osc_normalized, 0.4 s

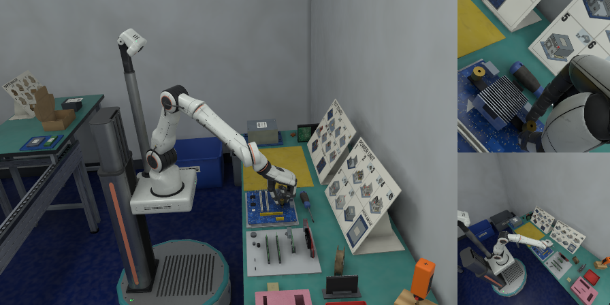R 610 -267 53, 0 -1 -100, 96 28 0, 4, tips 22 48 177, 23 84 178, 9 64 99, -14 59 88, -31 58 79. Base. Camera 514 -1717 1048, -7 89 -46, 100 3 -9

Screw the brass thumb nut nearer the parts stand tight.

[0.000, 0.000, 0.000, 0.000, 0.000, 0.000, 0.90, -0.072, -0.006, -0.002, 0.057, 0.007, -0.002, 0.000, 0.000, 0.000, 0.000, 0.000, 0.000, 0.000, 0.000, 0.000, 0.000, 0.000, 0.000]
